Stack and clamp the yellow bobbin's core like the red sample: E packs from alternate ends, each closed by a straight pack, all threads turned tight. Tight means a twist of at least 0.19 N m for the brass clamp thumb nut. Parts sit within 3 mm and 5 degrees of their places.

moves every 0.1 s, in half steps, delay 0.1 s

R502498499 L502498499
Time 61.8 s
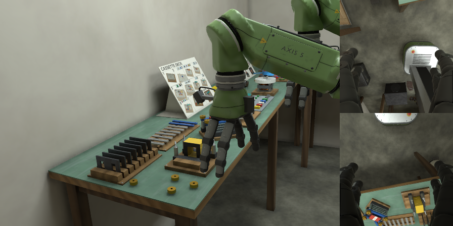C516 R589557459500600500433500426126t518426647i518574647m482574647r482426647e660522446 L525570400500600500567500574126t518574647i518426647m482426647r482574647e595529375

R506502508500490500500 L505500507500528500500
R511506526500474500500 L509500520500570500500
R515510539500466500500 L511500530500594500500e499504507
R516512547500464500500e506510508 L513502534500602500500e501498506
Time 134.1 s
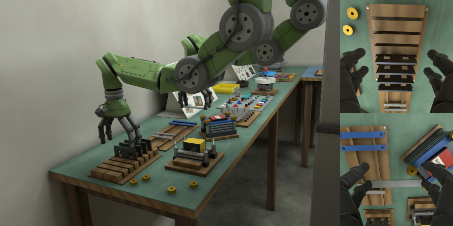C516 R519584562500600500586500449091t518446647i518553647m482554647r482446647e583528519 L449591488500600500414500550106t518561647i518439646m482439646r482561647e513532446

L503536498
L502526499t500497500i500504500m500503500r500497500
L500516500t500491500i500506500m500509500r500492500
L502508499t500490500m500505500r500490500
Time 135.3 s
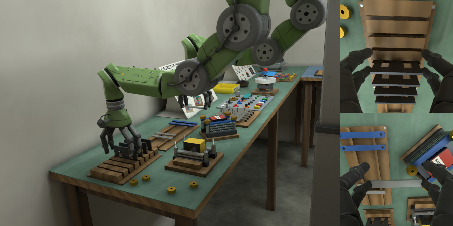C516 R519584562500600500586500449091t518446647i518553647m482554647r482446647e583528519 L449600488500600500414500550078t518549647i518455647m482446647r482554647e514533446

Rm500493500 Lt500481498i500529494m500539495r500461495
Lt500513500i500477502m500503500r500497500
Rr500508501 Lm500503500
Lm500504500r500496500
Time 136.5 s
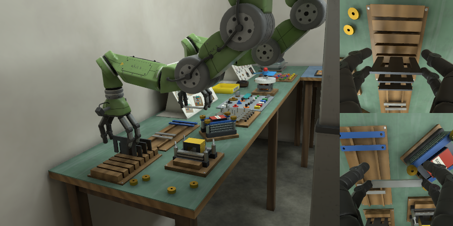C516 R519584562500600500586500449091t518446647i518553647m482555647r482447647e583528519 L449588488500600500414500550084t518550647i518450647m482446646r482554646e514532446

L547448500499458498500m500512500r500489501
L574468500499418498500t500503500i500497500m500509501r500491501
L589484500500400500500
Rm500491500 L594496502502396499500
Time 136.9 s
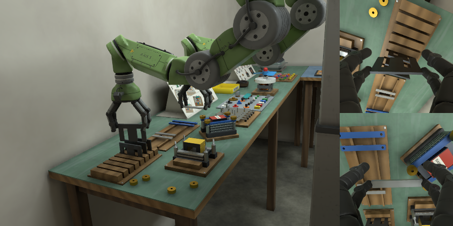C516 R519584562500600500586500449091t518446647i518553647m482554647r482446647e583528519 L460579488499600500401499512087t518552647i518449647m482446646r482554646e521529444

L595500506501394497500
L591500508501396497500e548492471
L589500512501396497500m500510500e544492472
L588500515501396497500
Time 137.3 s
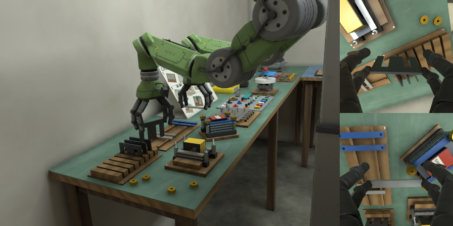C516 R519584562500600500586500449091t518446647i518553647m482554646r482446646e583528519 L480578490499600500422500438090t518553647i518447647m482446647r482554647e534527436

L585500517500396500500
L584502515500396500500
L580500517502396499500r500490500
L579500518502398499500
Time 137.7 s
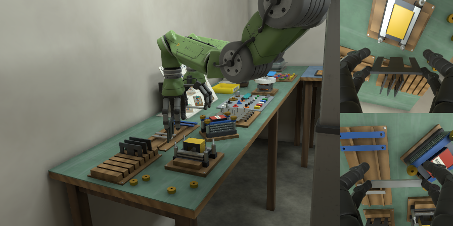C516 R519584562500600500586500449091t518446647i518554647m482554646r482446646e583528519 L499578494499600500489500401090t518553647i518447647m482446647r482554647e541524430

L574500519501398497500
Rm500491501e500502500 L569498517502396499500m500510500e505486490
L553498515502396499500r500490500e503498493
L539500511502404499500
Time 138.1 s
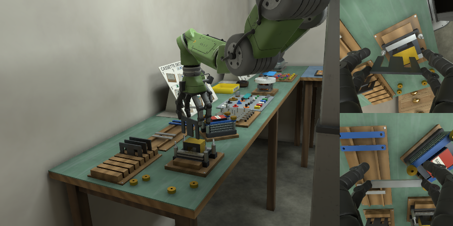C516 R519584562500600500586500449091t518446647i518554647m482554646r482446646e583528519 L514578498499600500563500422090t518553647i518447647m482446646r482554646e543520427

L522500505502440499500r500489501
hold
Rr500509501
L501496497500500500500
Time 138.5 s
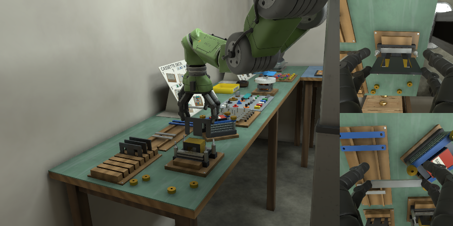C516 R519584562500600500586500449091t518446647i518554647m482554647r482446646e583528519 L517579499499600500586501449090t518553647i518447647m482446646r482554647e543519426

hold
L502498499m500511501
hold
Lr500488500
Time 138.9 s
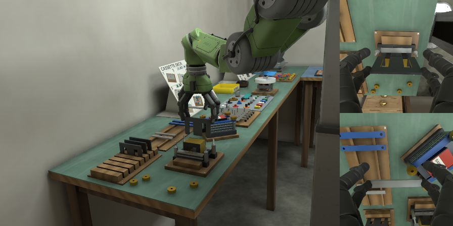C516 R519584562500600500586500449091t518446647i518554647m482554647r482446647e583528519 L517579499500600500586500450090t518553647i518447647m482446646r482554647e543519426

hold
L502502499
L502516499
L502532499
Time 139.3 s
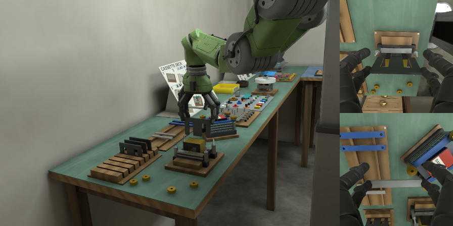C516 R519584562500600500586500449091t518446647i518554647m482554647r482446647e583528519 L517579499499600500586500450090t518553647i518447647m482446647r482553647e543519427

L501540497m500512500
L501540497
L501528497
L500516496
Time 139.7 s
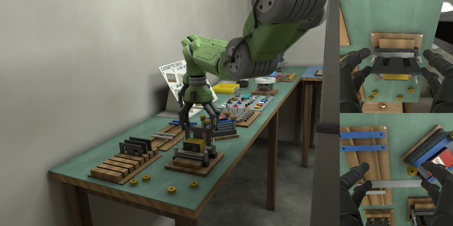C516 R519584562500600500586500449091t518446647i518554647m482554647r482446647e583528519 L517588499500600500586500450090t518553647i518447647m482446647r482553647e543522427

Rr500510500 L502508496m500512500
L503502501
L506500506
L509500511
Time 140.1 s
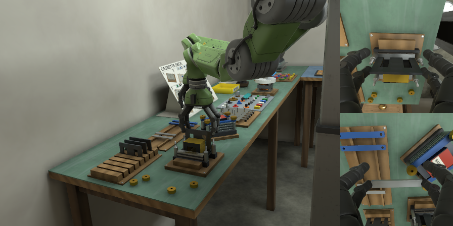C516 R519584562500600500586500449091t518446647i518554647m482554647r482446646e583528519 L517590500499600500586501450090t518553647i518447647m482446646r482554646e543522427

L513504518
L516508523
L517512525m500513501
L518516526
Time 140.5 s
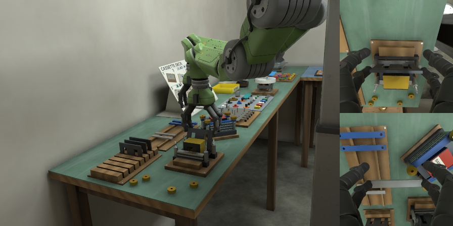C516 R519584562500600500586500449091t518446647i518554647m482554647r482446646e583528519 L520591504499600500586500449090t518553647i518447647m482446646r482554646e542523430

L517522525
Rr500509501 L516526523502500499500
L513530518r500487501
L510530513
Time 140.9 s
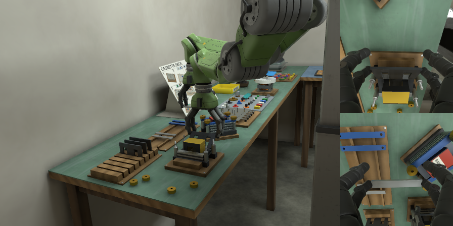C516 R519584562500600500586500449091t518446647i518554647m482554647r482446647e583528519 L523596510500600500586500450090t518553647i518447647m482446647r482554646e541524435

L507528508
Rm500490500 L503524501
L495514487
L486504473
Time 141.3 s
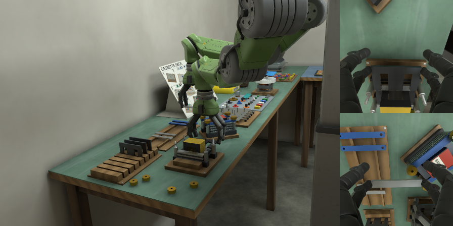C516 R519584562500600500586500449091t518446647i518554647m482554647r482446647e583528519 L524603511500600500586500449090t518553647i518447647m482446647r482554647e541526437

L484498465
L483496468
L489498478
L495500487t500503500i500496500m500510501r500490501
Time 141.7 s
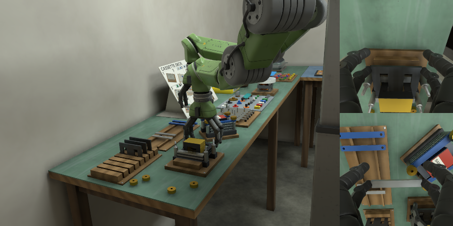C516 R519584562500600500586500449091t518446647i518554647m482554646r482446647e583528519 L521602505500600500586500450090t518553647i518447647m482446647r482554647e541526432

Rr500510500 Lt500508500i500492500m500505502r500496502
L500500496m500503502r500497502
Lm500502502r500498502
Lm500501501r500499501
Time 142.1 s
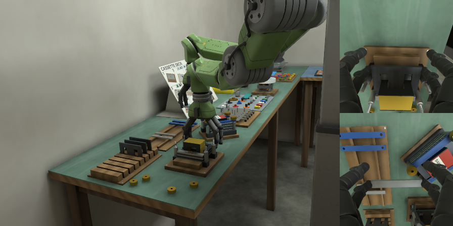C516 R519584562500600500586500449091t518446647i518554647m482554646r482446647e583528519 L520602504500600500586500450104t518560647i518440647m482446648r482555648e542526431

Lm500500501r500499500
L502500499m500499500r500501500
Lm500498500r500502500
Lm500497499r500503499
L502496499m500496499r500504499
Rm500491501 L503486501m500496499r500504499
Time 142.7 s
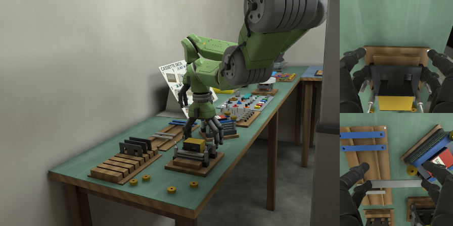C516 R519584562500600500586500449091t518446647i518554647m482554646r482446646e583528519 L520603504500600500586500450105t518561647i518440647m482443648r482557648e542526431

L503470501m500497499r500503499
L501450502
L497436502
L479440501
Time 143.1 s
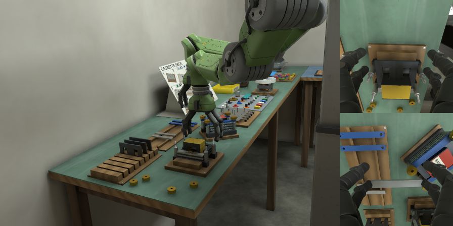C516 R519584562500600500586500449091t518446647i518554647m482554647r482446646e583528519 L520594504500600500586500449105t518561647i518440647m482439647r482561647e542524431

Rr500510501 L460454496500508500500
L447474490500544500500e493506509
R501498495e503498498 L443490483498582501500e493516509
R502500473e503492498 L438498479498598501500e493518509
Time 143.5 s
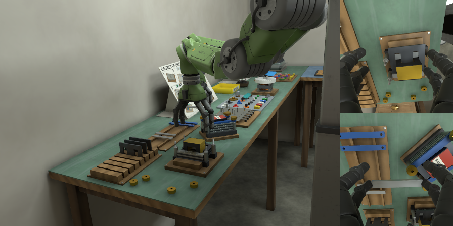C516 R519584562500600500586500449091t518446647i518554647m482554647r482447647e583528519 L511586503500600501573500431105t518561647i518440647m482439647r482561647e541522432

R504500449m500490501e508492493 L437498477500602500500e491516508
R504502430 L436498475500604500500
R504502418m500489500 L433496475500604500500
R504504414 L427496476501604502500
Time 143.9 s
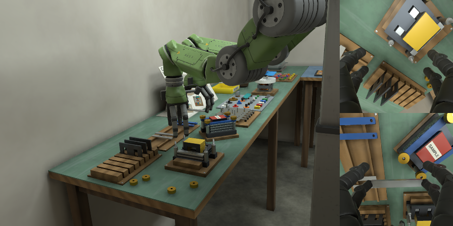C516 R520585550500600500586500449091t518446647i518554647m482554647r482447647e587528516 L496586498501600500504500400105t518561647i518440647m482439647r482561647e539526433

R504504414r500509500 L426498477499604503500
R503504416 L422498479499602503500
R503504416 L420498480499604503500
R503504416 L417498482501604502500
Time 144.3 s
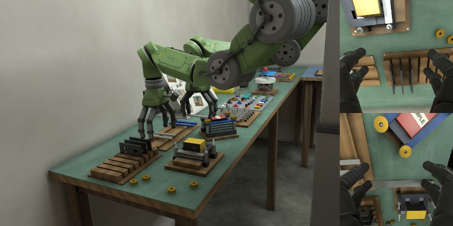C516 R520586531500600501586500449091t518446647i518554647m482554646r482446646e594529512 L479585493501600500432501427105t518561647i518440647m482439647r482561647e534529437

R503504416 L416500485500604500500
R501508416r500510501 L419508497499604503500
R500514418 L426520509499602503500
R499516433 L438526516499602503500
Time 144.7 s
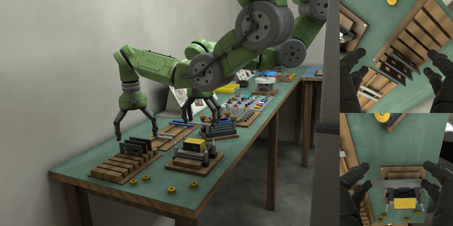C516 R521587513500600501586500449091t518446647i518554647m482553646r482446646e597530513 L461587492501600500400501497105t518561647i518440647m482439647r482561647e523530444

R501516451 L456524520501596502500
R501510474r500511501 L478514513501560502500
R502502492 L496504505501522502500
R503500498m500491501
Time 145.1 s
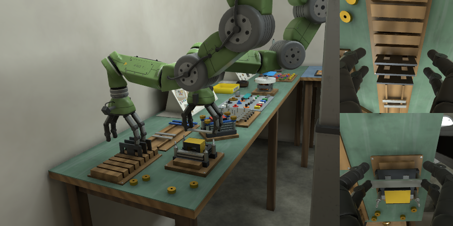C516 R520590504500600500586500449091t518446647i518554647m482553646r482446647e597532513 L452591495501600500413501550105t518561647i518440647m482439647r482561647e514531449

hold
Rr500511500 L503498501
hold
hold
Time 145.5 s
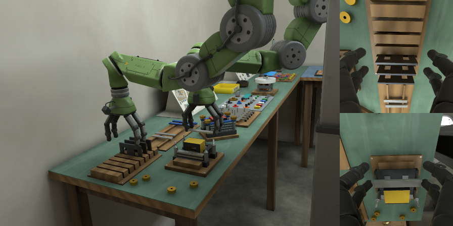C516 R520590504500600500586500449091t518446647i518554647m482554647r482447647e597532513 L452591495501600500414501551105t518561647i518440647m482439647r482561647e514531449

L501498502
Rm500489501
hold
hold
R501520497 L502500499
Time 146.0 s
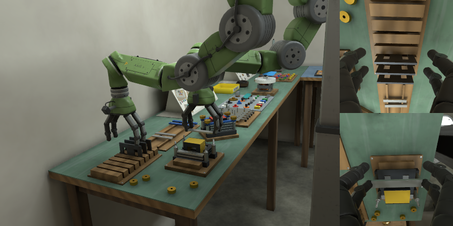C516 R520590504500600500586500449091t518446647i518554647m482554647r482447647e597532513 L452591495501600500414501551105t518561647i518440647m482439647r482561647e514531449

R501540497
R501540497m500489500r500509500
R502532499t500497500i500503500m500492501r500506501
R502524499t500493500i500507500m500497501r500501501
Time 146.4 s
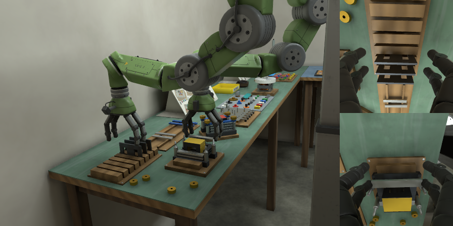C516 R520597504501600500586499449091t518446647i518554647m482554647r482447646e596534513 L452591495501600500414501551105t518561647i518440647m482439647r482561647e514531449

R502514499i500507500m500499502r500500502
R502504499m500500501r500499501
Rm500501501r500499501
Rm500502500r500498500
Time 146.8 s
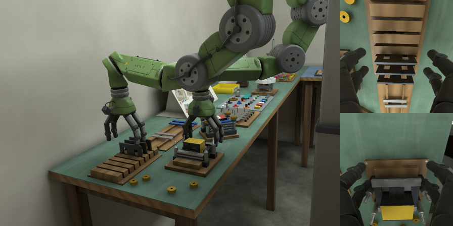C516 R520601504500600500586500449104t518440647i518560647m482555648r482444648e596535513 L452591495501600500414501551105t518561647i518440647m482439647r482561647e514531449

Rm500504499r500497500
Rm500505499r500496499
Rm500504499
R503500501m500503499 L502500499
R512502512 L502516499
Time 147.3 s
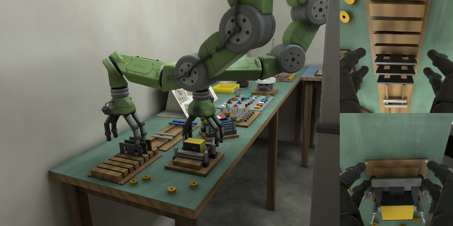C516 R520601504500600500586500449105t518439647i518561647m482559647r482440647e597535513 L452591495501600500414501551105t518561647i518440647m482439647r482561647e514531449

R523504519 L502532496
R542506508 L503532498501500502500
R557504489 L502524499t500496500i500502500m500502500r500497500
R562502472 L502514499t500494500i500508500m500507500r500492500
